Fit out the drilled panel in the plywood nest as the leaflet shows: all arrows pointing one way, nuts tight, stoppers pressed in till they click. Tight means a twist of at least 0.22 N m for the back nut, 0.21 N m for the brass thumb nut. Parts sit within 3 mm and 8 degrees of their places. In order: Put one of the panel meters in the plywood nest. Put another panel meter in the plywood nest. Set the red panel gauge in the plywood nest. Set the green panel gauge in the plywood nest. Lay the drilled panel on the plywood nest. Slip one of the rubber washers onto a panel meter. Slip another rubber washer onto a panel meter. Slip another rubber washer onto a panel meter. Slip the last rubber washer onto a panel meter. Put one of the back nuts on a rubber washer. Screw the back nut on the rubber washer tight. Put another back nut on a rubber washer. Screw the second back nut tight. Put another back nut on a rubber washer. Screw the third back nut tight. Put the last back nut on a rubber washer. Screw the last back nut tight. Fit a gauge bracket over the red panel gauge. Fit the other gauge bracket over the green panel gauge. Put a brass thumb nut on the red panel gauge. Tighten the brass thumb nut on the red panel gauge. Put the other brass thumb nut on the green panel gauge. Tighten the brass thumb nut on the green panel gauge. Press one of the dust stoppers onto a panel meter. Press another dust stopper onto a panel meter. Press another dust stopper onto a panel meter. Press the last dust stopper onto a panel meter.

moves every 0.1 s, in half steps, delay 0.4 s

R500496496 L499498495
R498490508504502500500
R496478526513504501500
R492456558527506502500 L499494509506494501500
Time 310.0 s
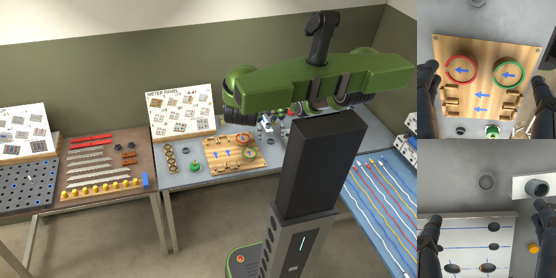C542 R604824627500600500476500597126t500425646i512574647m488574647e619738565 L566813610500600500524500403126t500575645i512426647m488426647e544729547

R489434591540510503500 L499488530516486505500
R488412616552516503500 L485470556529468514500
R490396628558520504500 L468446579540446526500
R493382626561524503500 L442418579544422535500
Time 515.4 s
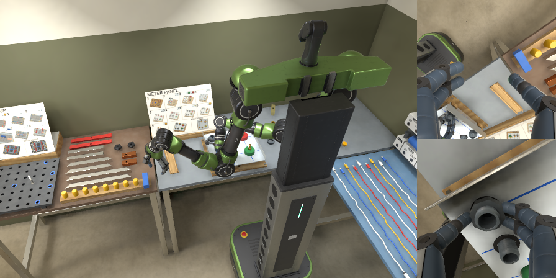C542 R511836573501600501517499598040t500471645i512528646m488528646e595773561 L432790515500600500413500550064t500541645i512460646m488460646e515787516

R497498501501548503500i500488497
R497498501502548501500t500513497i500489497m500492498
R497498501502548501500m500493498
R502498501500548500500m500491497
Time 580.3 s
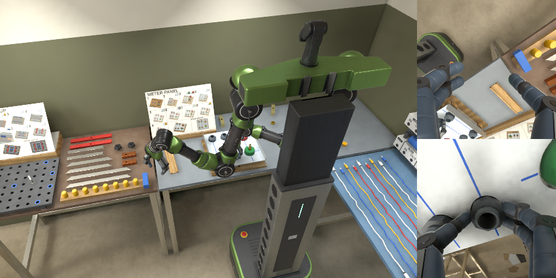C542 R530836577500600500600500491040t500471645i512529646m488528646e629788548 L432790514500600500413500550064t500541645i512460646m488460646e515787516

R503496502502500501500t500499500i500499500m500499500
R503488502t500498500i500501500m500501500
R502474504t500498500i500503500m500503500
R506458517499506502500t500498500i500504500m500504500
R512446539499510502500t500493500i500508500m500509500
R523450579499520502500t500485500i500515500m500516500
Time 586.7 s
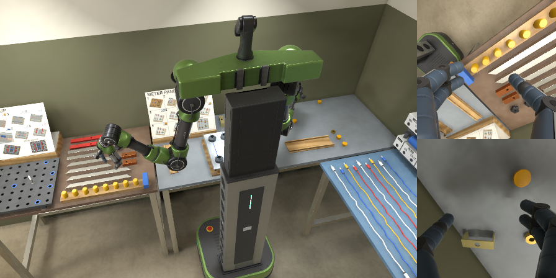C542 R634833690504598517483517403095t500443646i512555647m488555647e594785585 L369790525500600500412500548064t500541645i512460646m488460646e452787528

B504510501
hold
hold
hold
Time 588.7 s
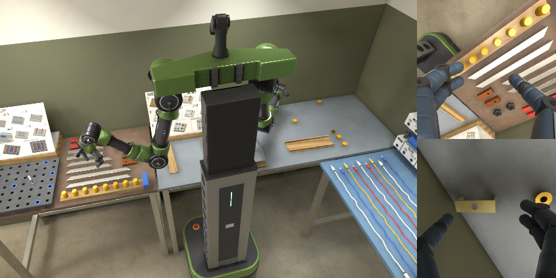C542 R612833697504598517484517403095t500443646i512555647m488555647e573784590 L349790527500600500412500547064t500541645i512460646m488460646e431787531

hold
hold
hold
R502500501500502500500
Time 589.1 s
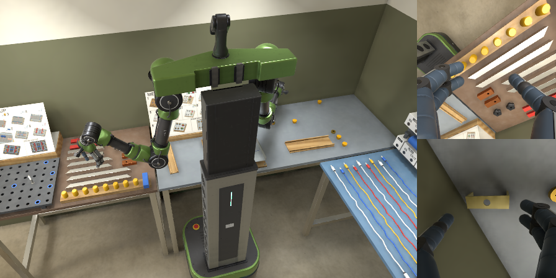C542 R611832703504599517484517403095t500443646i512555647m488555647e574782596 L349790528500600500412500547064t500541645i512460646m488460646e431787531

R505500503
R507500504
R507498504500502500500
hold
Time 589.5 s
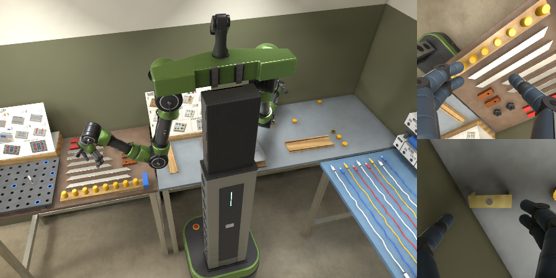C542 R611832704504598517484517403095t500443646i512555647m488555647e574782597 L349790527500600500412500547064t500541645i512460646m488460646e431787531

R503498499
hold
hold
hold
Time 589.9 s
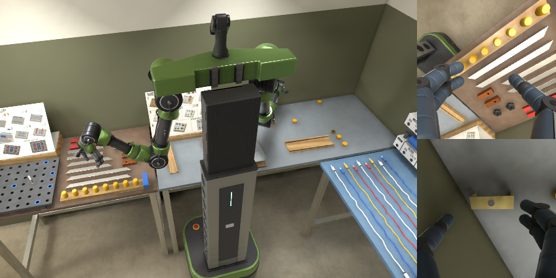C542 R612832705504599517483517403095t500443646i512555647m488555647e575781598 L349790527500600500412500547064t500541645i512460646m488460646e431787531

hold
R499500497
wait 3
R501516498495500501500
R502536501488500505500
R502560501487500506500
R502572501488500505500
R501568498
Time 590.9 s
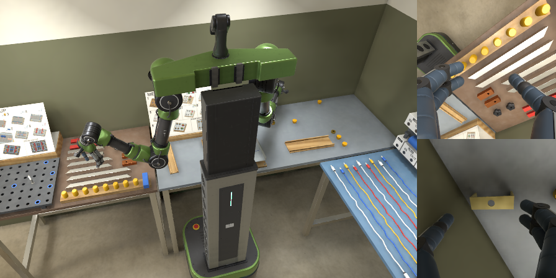C542 R612832705504599517482517403095t500443646i512555647m488555647e575781598 L349790527500600500412500547064t500541645i512460646m488460646e431787531

R501552498
R499532497
R501514498500500500500
R501504498
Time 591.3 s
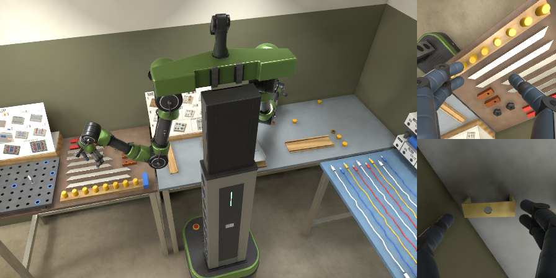C542 R612842705502600510482510402095t500443646i512555647m488555647e576779602 L349790527500600500412500547064t500541645i512460646m488460646e431787531

hold
hold
Rt500508500i500492500m500493500
Rt500504500i500497500m500498500
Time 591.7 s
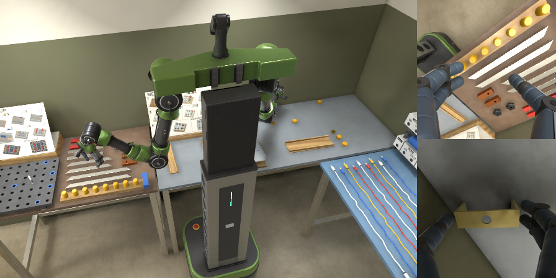C542 R612847705502600509482509402095t500443646i512555647m488555647e577778603 L349790527500600500412500547064t500541645i512460646m488460646e431787531

Rt500516500i500488500m500489500
Rt500505500i500495500m500496500
Rt500499500i500500499m500496500
Rt500512499i500490500m500492500
Rt500527497i500480499m500482499
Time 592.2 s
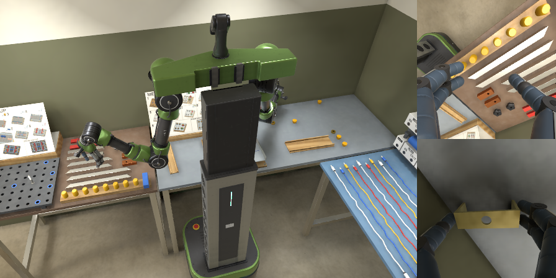C542 R612847705502600509482509402086t500448646i512551647m488552647e577778603 L349790527500600500412500547064t500541645i512460646m488460646e431787531

Rt500537492i500472497m500474497
R501490498t500531495i500475498m500476498
R501476498t500525497i500479499m500480499
R488464486500492500500t500520498i500483499m500484499
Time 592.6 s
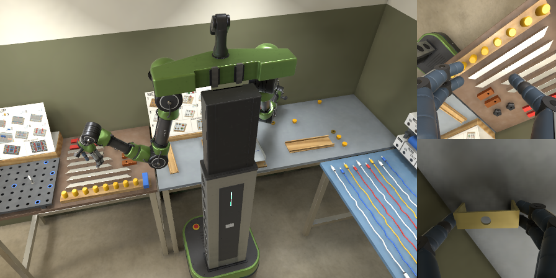C542 R612847705502600509482509402079t500452645i512549646m488549647e577778603 L349790527500600500412500547064t500541645i512460646m488460646e431787531

R463460464500476500500t500516499i500485500m500486500
R434470438500458500500t500514499i500487500m500488500
R410486417500440500500t500513500
R394502403499430502500
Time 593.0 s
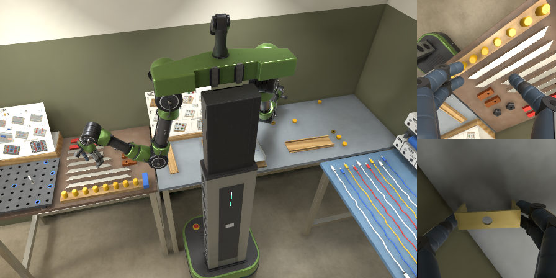C542 R612846705502600509482509402078t500454645i512549646m488549647e577778603 L349790527500600500412500547064t500541645i512460646m488460646e431787531

R385512395499424502500i500486500
R383516394501424503500t500517499i500485500m500486500
R382516393501422503500t500518498i500484499m500485499
R389516398501426503500t500519498
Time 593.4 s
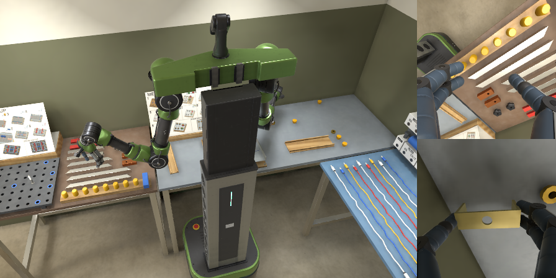C542 R602841696500600509505509400079t500453645i512549647m488549647e573783594 L349790527500600500412500547064t500541645i512460646m488460646e431787531

R399514408499432502500
R417512424499444502500t500518499
R438508443499458502500t500516499i500485500m500486500
R459506462499474502500
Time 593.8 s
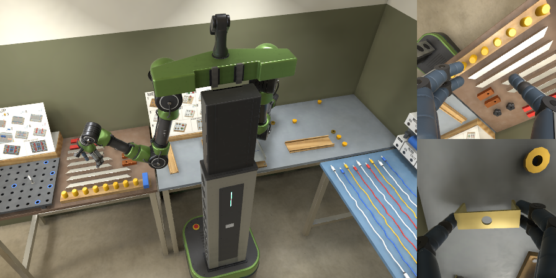C542 R583844679496600508545509411078t500453645i512549647m488549647e566788579 L349790527500600500412500547064t500541645i512460646m488460646e431787531

R480504479499486502500t500515499i500486500m500488500
hold
Rm500487500
Rt500516499
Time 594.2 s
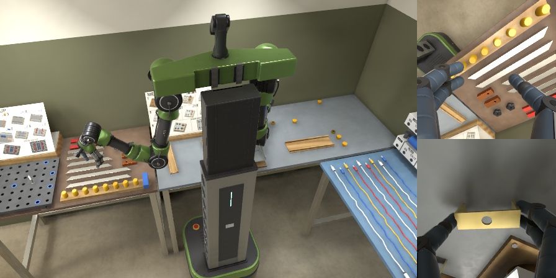C542 R570845668494600507569509428079t500453645i512549647m488549647e562789569 L349790527500600500412500547064t500541645i512460646m488460646e431787531

hold
R501498498
R501490498e500492500 L501490498e500492500
R501476498e500478500 L501478498e500478500
R501460498e500462500 L501458498e500462500
